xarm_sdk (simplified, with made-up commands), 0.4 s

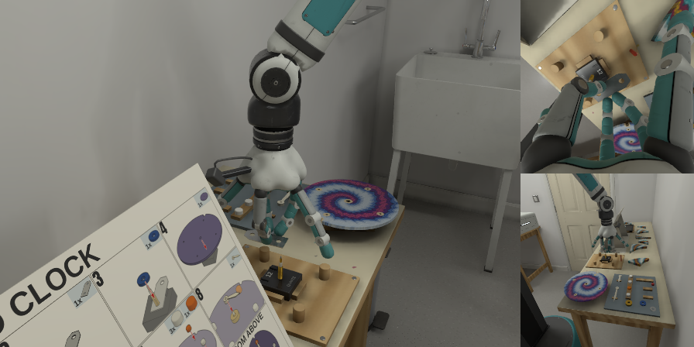R 514 313 97, -1 3 -100, 14 -99 -3, 17, tips 0 -17 147, 107 -35 134, 9 13 146, -9 13 147, -102 -33 138. Base. Camera 192 906 524, 45 -78 -43, -86 -50 1
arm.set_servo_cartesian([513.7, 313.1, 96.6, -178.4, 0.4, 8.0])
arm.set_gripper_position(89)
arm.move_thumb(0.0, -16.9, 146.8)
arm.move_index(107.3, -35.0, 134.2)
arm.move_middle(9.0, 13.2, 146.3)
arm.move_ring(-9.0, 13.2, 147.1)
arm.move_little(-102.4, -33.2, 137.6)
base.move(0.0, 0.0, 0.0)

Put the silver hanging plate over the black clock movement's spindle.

arm.set_servo_cartesian([499.8, 328.5, 89.1, -177.8, 1.7, 3.2])
arm.set_gripper_position(8)
arm.move_thumb(0.0, -14.0, 145.1)
arm.move_index(107.1, -35.0, 134.6)
arm.move_middle(8.0, 11.4, 145.3)
arm.move_ring(-7.4, 10.5, 145.2)
arm.move_little(-102.6, -33.3, 137.0)
base.move(0.0, 0.2, 0.0)
